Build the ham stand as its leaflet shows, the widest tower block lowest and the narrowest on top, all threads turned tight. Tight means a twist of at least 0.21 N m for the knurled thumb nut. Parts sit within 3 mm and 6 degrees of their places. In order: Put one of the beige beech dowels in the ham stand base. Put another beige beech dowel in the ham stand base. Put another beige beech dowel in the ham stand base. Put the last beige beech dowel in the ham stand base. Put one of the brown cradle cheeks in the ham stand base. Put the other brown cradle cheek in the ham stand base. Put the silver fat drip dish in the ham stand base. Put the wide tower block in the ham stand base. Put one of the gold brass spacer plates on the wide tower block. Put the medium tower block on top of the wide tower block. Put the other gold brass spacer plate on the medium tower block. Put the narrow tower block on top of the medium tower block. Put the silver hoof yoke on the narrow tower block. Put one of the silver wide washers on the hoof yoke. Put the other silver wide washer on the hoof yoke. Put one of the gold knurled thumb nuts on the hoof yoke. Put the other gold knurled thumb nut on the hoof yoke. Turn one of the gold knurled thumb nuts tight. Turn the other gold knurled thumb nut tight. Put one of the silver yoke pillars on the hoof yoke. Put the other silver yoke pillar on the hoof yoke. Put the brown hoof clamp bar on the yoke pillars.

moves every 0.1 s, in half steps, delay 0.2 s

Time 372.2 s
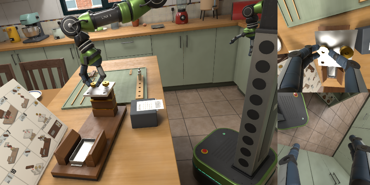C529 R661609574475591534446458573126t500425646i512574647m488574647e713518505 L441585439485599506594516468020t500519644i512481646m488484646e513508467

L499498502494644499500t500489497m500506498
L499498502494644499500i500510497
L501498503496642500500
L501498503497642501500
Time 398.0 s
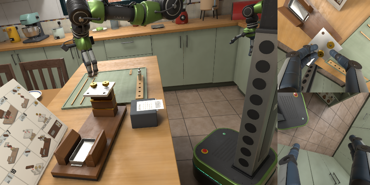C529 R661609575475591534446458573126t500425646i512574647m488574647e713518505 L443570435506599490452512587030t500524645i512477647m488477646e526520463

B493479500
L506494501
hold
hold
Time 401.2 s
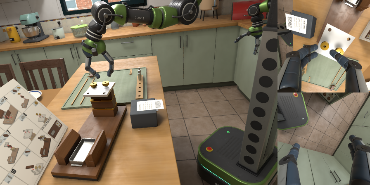C529 R671609579475591534446458573126t500425646i512574647m488574647e723518509 L454576437511599502402511483030t500524645i512477647m488477646e544528473

hold
hold
hold
L504514500
L503528499
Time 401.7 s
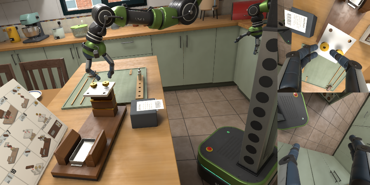C529 R671609579475591534446458573126t500425646i512574647m488574647e723518509 L454577437511599502403512479030t500524645i512477647m488477646e544529473

L503540499
L502540501
L502530501
hold
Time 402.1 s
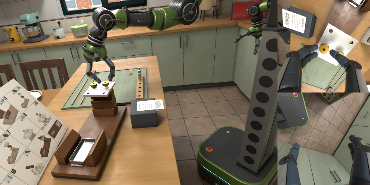C529 R671609579475591534446458573126t500425646i512574647m488574647e723518509 L454581437512599502403512479030t500524645i512477647m488477646e544529473

hold
hold
hold
Lt500497500i500504500m500504500
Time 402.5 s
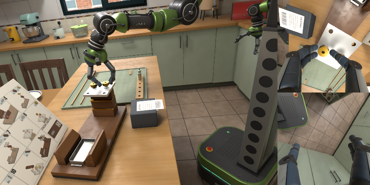C529 R671609579475591534446458573126t500425646i512574647m488574647e723518509 L454584437512599502403512479030t500524645i512477647m488477646e544529473

L502500501500502500500t500496500i500505500
L502500501500510500500t500496500m500504500
L502500501500524500500t500498499i500501499m500501499
L501498503500548500500t500492497i500506498m500505498
L503498504500576500500t500485494i500511496m500510496
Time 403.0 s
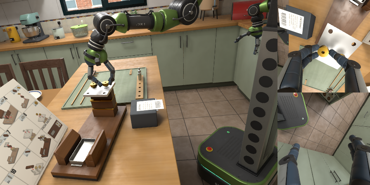C529 R671609579475591534446458573126t500425646i512574647m488574647e723518509 L454585437512599502402512482024t500521645i512480647m488480646e544529473

L503498504500602500500t500482493i500514495m500513496
L503498504500622500500t500484494m500510497
L503496504500634500500t500484494i500514495m500510497
L503496504502640501500t500483493m500511496
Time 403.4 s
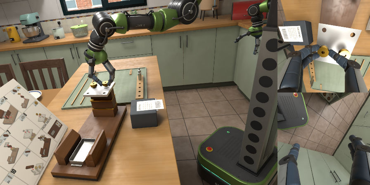C529 R671609579475591534446458573126t500425646i512574647m488574647e723518509 L454585437512599498402513512020t500519644i512481646m488483645e543528471

L503496504502642501500t500484493
L504496502502642501500t500484494
L504496502502642501500
L504496502503642499500
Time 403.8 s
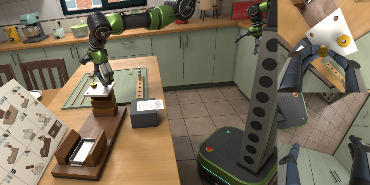C529 R671609579475591534446458573126t500425646i512574647m488574647e723518509 L454585437508599489440513579019t500519644i512481646m488483645e539523468

L504496502503642499500
L504496500503642499500
L504496500501642498500
L503496499501642498500
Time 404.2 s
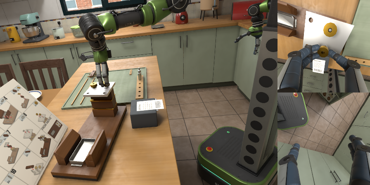C529 R671609579475591534446458573126t500425646i512574647m488574647e723518509 L455585437498599487509513599019t500519644i512481646m488483645e532515464

L503496499499642497500
L503496499499642497500t500485494m500510497
L503496499499642497500
L502496501499642497500
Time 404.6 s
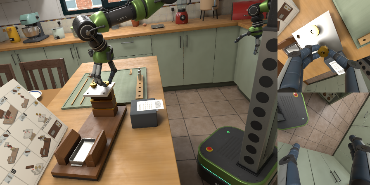C529 R671609579475591534446458573126t500425646i512574647m488574647e723518509 L455585437490599492573513567019t500519644i512481646m488483645e524506463

L502496501499642497500
L502496501498642499500
L500496500498644499500
L500496500497644501500
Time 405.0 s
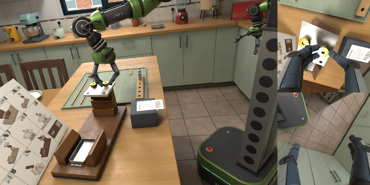C529 R671609578475591534446458573126t500425646i512574647m488574647e723518509 L455585437487599501599513500019t500519644i512482646m488483645e522504466

L500496500496644500500
L500496500496642500500
L499496502496642500500
L499496502496642500500
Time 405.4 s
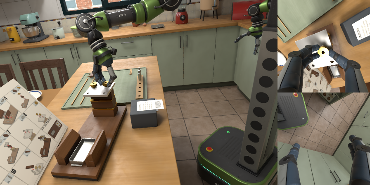C529 R671609578475591534446458573126t500425646i512574647m488574647e723518509 L455585436490599509579514440019t500519644i512482646m488484645e527513471

L499496502497644501500
L499496502497644501500
L501498503497644501500
L501496503496640503500t500485495i500512496m500508497
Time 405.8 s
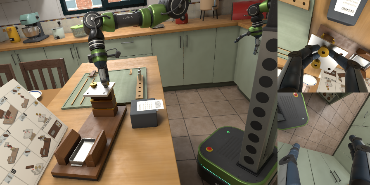C529 R671609578475591534446458573126t500425646i512574647m488574647e723518509 L454585436498599513518513403019t500520644i512482646m488484645e534521474

L501496503498632504500
L501496503498618504500
L501498503498594504500
L501498503498566504500
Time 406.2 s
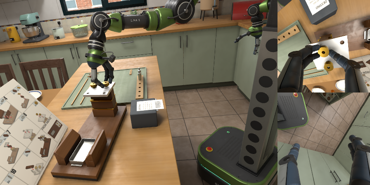C529 R671609578475591534446458573126t500425646i512574647m488574647e723518509 L454585437508599511448513416020t500520644i512482646m488484645e541527475

L500496500501540503500t500486495i500511496m500507497
hold
hold
Lt500489497i500509497m500506498
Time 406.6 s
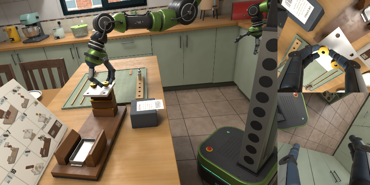C529 R671609579475591534446458573126t500425646i512574647m488574647e723518509 L454585437510599506418512444020t500520644i512482646m488484645e543529475

L502496501t500492497i500508497m500504498
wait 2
Lt500490497i500510496m500507498
Lt500489497i500511496m500508498
Li500512496
hold
Li500511497
hold
Lt500491497i500510497m500506498
hold
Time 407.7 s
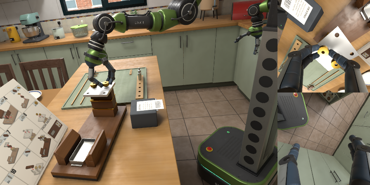C529 R671609579475591534446458573126t500425646i512574647m488574647e723518509 L454585437510599507416512447020t500519645i512481646m488483646e544529474

Lt500492498i500509497m500505498
Lt500496499i500505499m500503499
L503496499t500499500i500501500m500501500
Lt500501500i500499500m500499500
Lt500503500i500497500m500497500
L503496499500494500500
L504496500500484500500
L504494502500464500500
L504492502500438500500
L504490500500410500500i500499500m500499500
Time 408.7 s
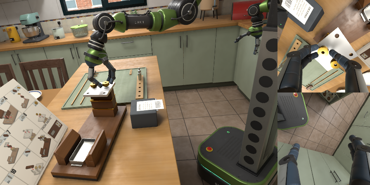C529 R671609579475591534446458573126t500425646i512574647m488574647e723518509 L454585436510599507418512444027t500523645i512478647m488480646e543529474

L504490500498388499500m500498500
L504490500498372499500
L503492499498364499500
L503494499497360501500
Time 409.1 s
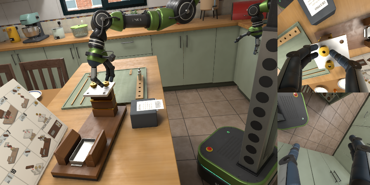C529 R671609579475591534446458573126t500425646i512574647m488574647e723518509 L454584437506599511451513414028t500523645i512477647m488478646e542528475

L504496497497358501500
L505496498498358499500
L506496501498358499500
L506496501498358499500t500501500
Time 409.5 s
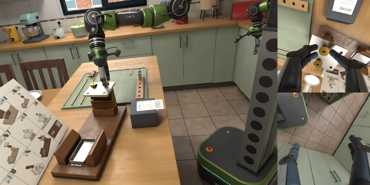C529 R671609579475591534446458573126t500425646i512574647m488574647e723518509 L454583437497599512521513403029t500524645i512477647m488478646e535522475

L505496503499358497500
L505496503499358497500
L505496503501360498500m500499501
L506496501501360498500
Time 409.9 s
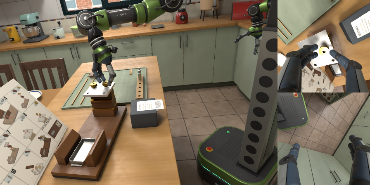C529 R671609579475591534446458573126t500425646i512574647m488574647e723518509 L454583437490599508575513436030t500524645i512477647m488478646e528514472

L505496503501360498500
L505496503501358498500
L505496503501358498500
L504498505501358498500
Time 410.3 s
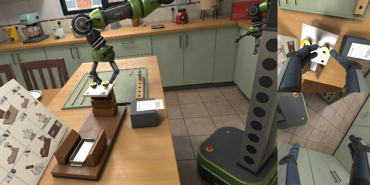C529 R671609579475591534446458573126t500425646i512574647m488574647e723518509 L454583437487599498598513512031t500525645i512477647m488477647e523506467

L503496504502358501500
L503498504502358501500
L503498504502358501500
L501496503503358499500
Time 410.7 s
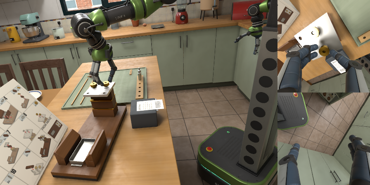C529 R671609578475591534446458573126t500425646i512574647m488574647e723518509 L454583437492599490564513575031t500525645i512477647m488477647e524506464

L501496503503358499500
L501498503502358501500
L501498503502358501500
L501498503501358503500
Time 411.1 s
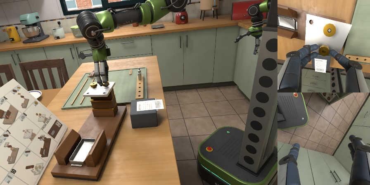C529 R671609578475591534446458573126t500425646i512574647m488574647e723518509 L454583437500599487505513599031t500525645i512477647m488477647e531514464

L499498502501360503500
L500500500501360503500
L500500500501360503500
L500504500501364503500
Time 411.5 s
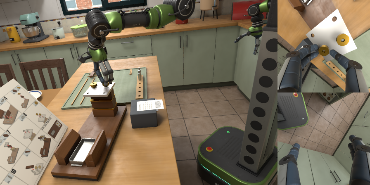C529 R671609578475591534446458573126t500425646i512574647m488574647e723518509 L454583437509599490437513576031t500525645i512477647m488477647e538522467

L499506502500374504500
L499506502498394504500
L500506500499420502500
L500502500499448502500
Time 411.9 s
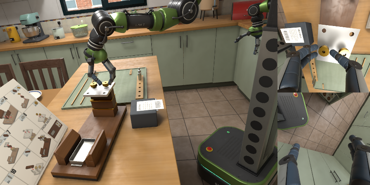C529 R671609579475591534446458573126t500425646i512574647m488574647e723518509 L454584437513599498402513516031t500525645i512477647m488477647e543527471

hold
hold
hold
hold
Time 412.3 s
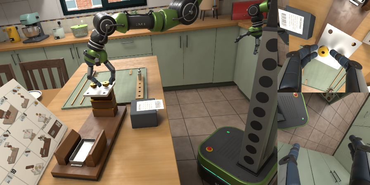C529 R671609579475591534446458573126t500425646i512574647m488574647e723518509 L454585437512599502403512481031t500525645i512477647m488477647e544529473

hold
hold
hold
L502500501
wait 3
Lt500497501i500505500m500505500
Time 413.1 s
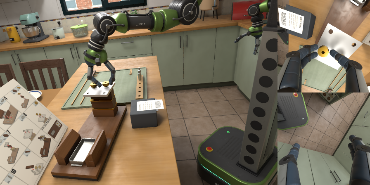C529 R671609579475591534446458573126t500425646i512574647m488574647e723518509 L454585437512599502403512480031t500525645i512477647m488477647e544529473

L504500502t500496501
L502500501500510500500t500496500
L501498503500522500500t500497499i500503499m500503499
L501498503500548500500t500494497i500505498m500505498
L503498504500576500500t500493497i500506498m500506498
